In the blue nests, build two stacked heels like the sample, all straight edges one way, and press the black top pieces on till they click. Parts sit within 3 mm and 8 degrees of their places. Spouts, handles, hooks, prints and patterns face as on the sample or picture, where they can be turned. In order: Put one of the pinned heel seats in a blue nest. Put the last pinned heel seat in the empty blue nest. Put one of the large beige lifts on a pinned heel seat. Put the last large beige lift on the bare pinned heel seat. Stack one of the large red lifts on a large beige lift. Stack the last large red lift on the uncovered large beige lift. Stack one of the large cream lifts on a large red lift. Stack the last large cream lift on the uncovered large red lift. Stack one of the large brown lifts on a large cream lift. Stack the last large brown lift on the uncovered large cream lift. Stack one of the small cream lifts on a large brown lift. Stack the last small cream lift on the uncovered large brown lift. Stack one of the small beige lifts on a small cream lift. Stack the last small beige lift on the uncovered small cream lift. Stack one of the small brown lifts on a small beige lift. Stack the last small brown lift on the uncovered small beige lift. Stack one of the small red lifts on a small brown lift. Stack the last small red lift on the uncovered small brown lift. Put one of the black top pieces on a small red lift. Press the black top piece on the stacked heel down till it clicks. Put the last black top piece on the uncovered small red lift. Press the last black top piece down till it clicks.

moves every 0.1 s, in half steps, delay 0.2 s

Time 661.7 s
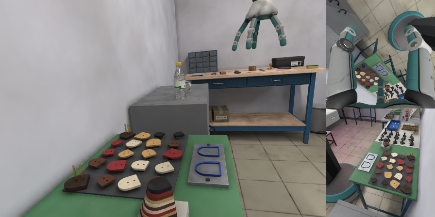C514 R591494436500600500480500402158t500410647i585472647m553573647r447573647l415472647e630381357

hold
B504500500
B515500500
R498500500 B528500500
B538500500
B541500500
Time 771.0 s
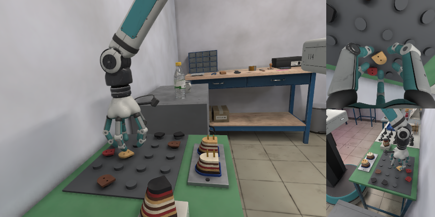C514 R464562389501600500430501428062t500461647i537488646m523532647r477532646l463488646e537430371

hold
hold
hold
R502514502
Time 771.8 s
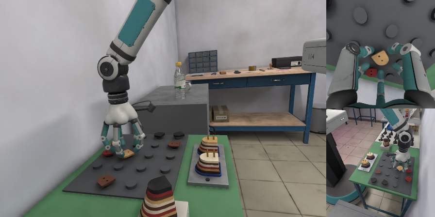C514 R463568390500600500432500427062t500461647i537488646m523532647r477532646l463488646e535434371

R502504500t500508500i492502500m495493500r504493500l508503500
Rt500510500i490503500m494491500r506492500l510503500
Rt500505500i490504500m494491500r507491500l510503500
Rt500505500i496502500m497496500r503496500l505501500
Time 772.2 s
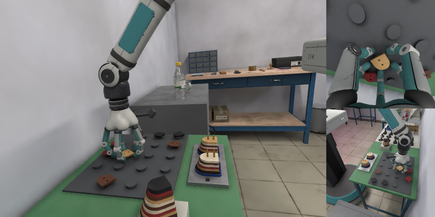C514 R463570389500600500431500427048t500469647i531490646m518526647r481526646l470490647e534436372

Rt500501500i499500500m499499500r501500500l501500500
Rt500505498i495501497m496495497r503496497l505502497
Rt500508496i489503495m493491495r506491495l511504495
Rt500510495i487504494m492489493r508489494l513504493
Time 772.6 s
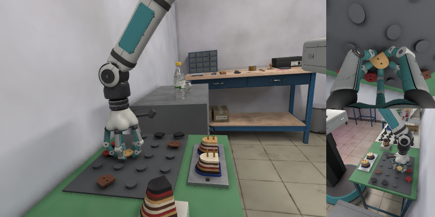C514 R463570389500600500431500427041t500472647i527491646m516523647r483524646l473491647e534436372

Rt500509496m492490494l513504494
hold
Ri489502495l512503495
R502494502
R502480502
R502460500
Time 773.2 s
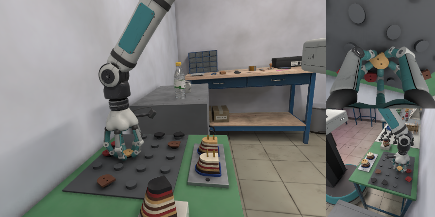C514 R463570389500600500431500427039t500473646i526492646m516522646r483523646l474492646e534436372

R510428496500504500500
R524410491500510500500
R551420477500522500500
R583446462500536500500
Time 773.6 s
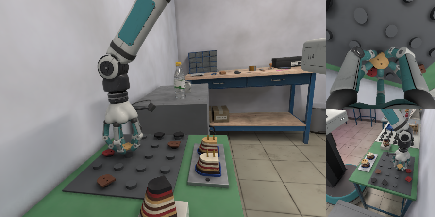C514 R464559389500600500430500429039t500473646i526492646m516522646r483523646l474492646e539425370

R603474454500544500500
R613490451500548500500
R617498449498552498500
R617498447498552498500
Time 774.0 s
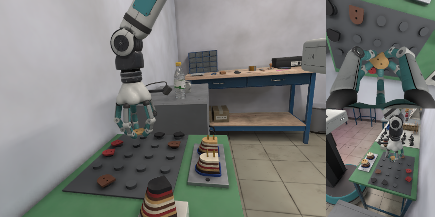C514 R485549379499600501411500454039t500473646i526492646m516522646r483523646l474492646e550409365

R617500447500550498500i489501496m491491495r507490495
R615500449500550500500
R607498452498548500500
R595500458498542498500
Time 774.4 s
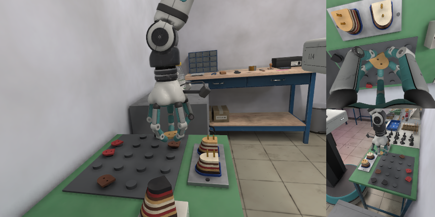C514 R510550367499600501400500490039t500473646i526491646m516522646r483523646l474492646e561398359

R565510472500528498500
R536520487500516500500
R514524496
R504520500
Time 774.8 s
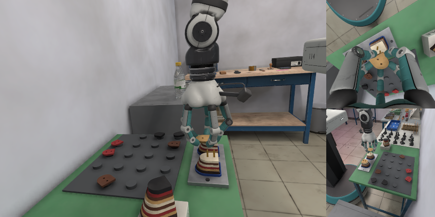C514 R524551361500600501401500512039t500473646i526491646m516522646r483523646l474492646e565395356

R502512502
R502502502
hold
hold
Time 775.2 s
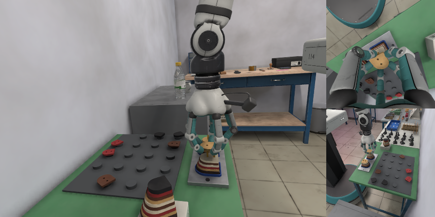C514 R525555361500600500401500514039t500473646i526491646m516522646r483523646l474492646e562397357

R502504500m491492495l513502494
R500508500
R500510500
R502508502
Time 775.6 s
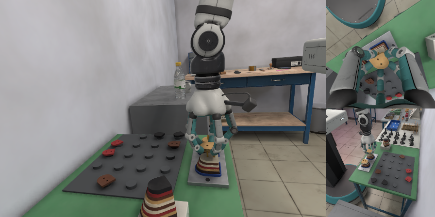C514 R525555360500600500401500514039t500473646i526491646m516522646r483523646l474491646e561398357

R502508502
R502510502
R502512500i489500495m492491495
R502512500t500507497i491500497m494493496r506493496l510502496
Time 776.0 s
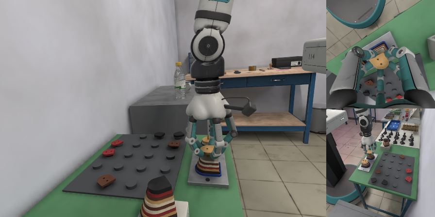C514 R524558360500600500401500514039t500472646i526491646m515522646r483523646l474491646e559400357

R502510502t500502499i497500499m498498499r502497499l503501499
R502508502t500499500i501500500m500501500r499500500l499500500
R502504502m500501500r499501500
Ri501500500m500501500
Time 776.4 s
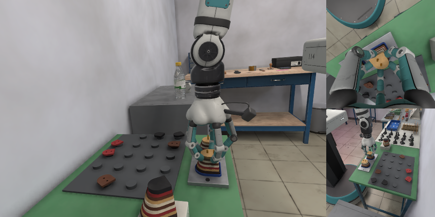C514 R525560360500600500401500514041t500472646i527491646m516522646r483523646l473491646e557401357

Rt500499500m500501500r500501500l499500500
Rt500497500i503499500m502503500r499502500l497499500
Rt500496500m502503500r498503500
Rt500498500r499502500
R502496500t500499500m501502500l498499500
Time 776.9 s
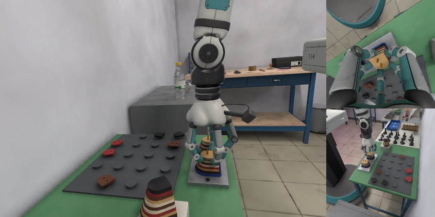C514 R525561360500600500401500514046t500469646i530491646m517525646r481525646l470491647e557401357

R502476500t500499500m501501500
R502454502i501500500
R498434508r500501500
R492430518m501500500
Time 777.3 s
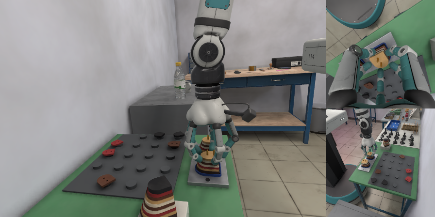C514 R525556360500600500401500513050t500467646i531490646m519527646r480527646l468490647e561398357

R473454551500504500500
R454488583500508498500
R440520607500510498500
R435542616500510500500
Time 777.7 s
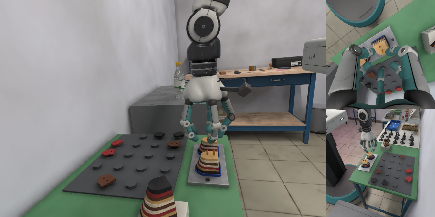C514 R521547368500600500401499515051t500466647i532490646m520527646r480527646l468490647e567395361

R437558616500510502500
R442564607500508502500
R460552577502506500500
R477532545
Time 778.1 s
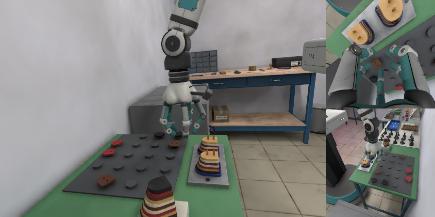C514 R506558394500600499403500523051t500466646i532490646m520527646r480527646l468490647e554408375

R490512516
R498502504
R502500500
hold
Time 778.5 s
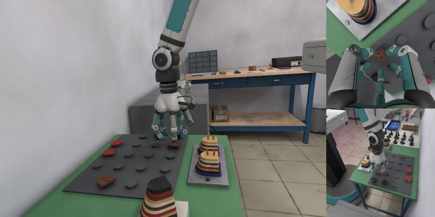C514 R502562400501600500403501524051t500466646i532490646m520527646r480527646l468490647e551413379

hold
hold
R502514500
R502530500
R500534500
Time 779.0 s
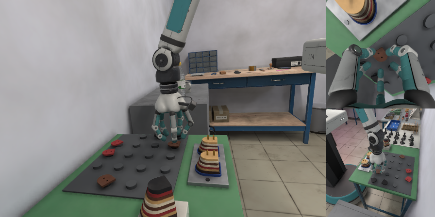C514 R502563400500600500403500524051t500466646i532490646m520527646r480527646l468490647e550414379

R500526500t500502500i499500500m499499500r500499500l502501500
R502514500t500505500i496501500m497496500r502496500l505502500
Rt500505500i493502500m495493500r505493500
Rt500505500i496501500m497496500r503497500l505502500
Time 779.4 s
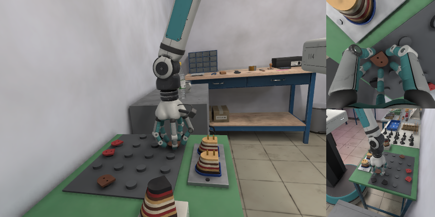C514 R502570400501600500403500524048t500468647i531490646m519526646r481526646l470490647e548418380

Rt500505500i496501500m497496500r503496500l505501500
Rt500499500i496501500m499500500r503496500l505501500
Rt500502499i497501499m497497498r502497499l503501498
Rt500506497i493502497m494492496r505494496l508502496
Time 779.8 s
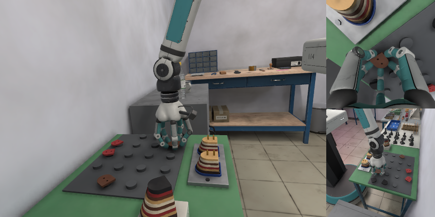C514 R502570400500600500403500524040t500471647i526492647m516522647r484522647l474492647e548418380

Rt500510496i488504494m492489494r507490494l512504494
R502496500t500510496l512504494
R502480500
R504458500i489503495r507491495
R518428492
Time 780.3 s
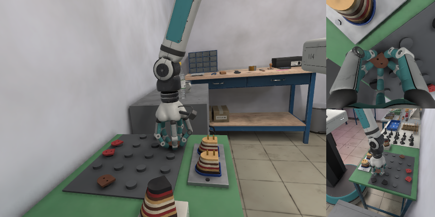C514 R502568400500600500403500524037t500473646i525492646m516521646r484521646l475492646e548417380

R536410481l511503495
R567422462500498500500
R593448448
R603476444500498500500
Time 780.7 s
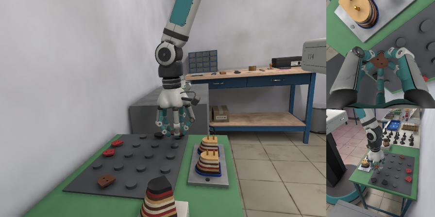C514 R508554397500600500403500524037t500473646i525492646m516521646r485521646l475492646e560403375

R595494448
R565510464498498498500
R536518481
R514522494
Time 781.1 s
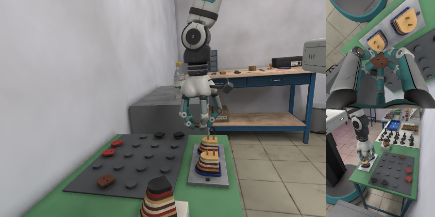C514 R528550386500600501403499523037t500473646i525492646m516521646r485521646l475492646e568395369

R504520500
R502512502
Ri488502495l511502495
R502500500
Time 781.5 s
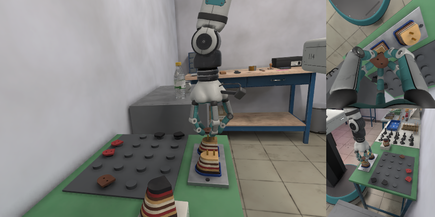C514 R530554384501600500403501522037t500473646i525492646m516521646r485521646l475492646e565397370

hold
hold
R500502500
R502508500
R502510502
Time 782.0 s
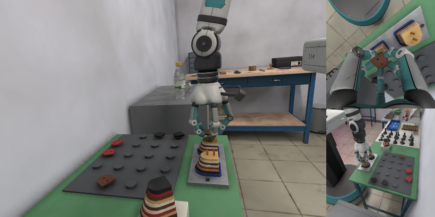C514 R530555384501600500403501522037t500473646i525492646m516521646r485521646l475492646e565398371

R502508502
R502506500
R502506500
R502508500
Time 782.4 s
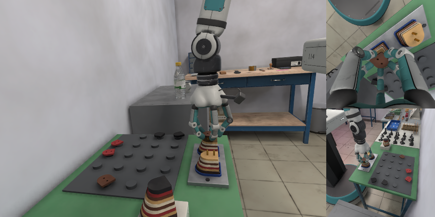C514 R530557384501600500403501522037t500473646i525492646m516521646r485521646l475492646e563399371

R502510502t500507497i491501496m494493496r506494496l509501496
R502508502t500502499i497500499m498497499r502498499l503500499
R502504500t500499500i501500500m500501500r499500500l499500500
R502502500r499500500
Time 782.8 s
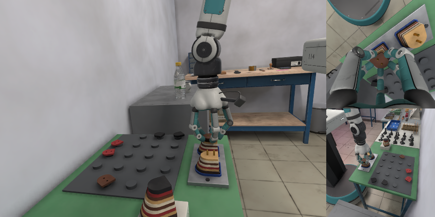C514 R530559384501600500403501522037t500472646i525492646m516521646r485521646l474492646e562400372

Ri501500500m500501500r500501500
Rt500499500m501501500r500501500l499500500
Rt500497500i503499500m502502500r499503500l497499500
Rt500496500m502503500r498503500
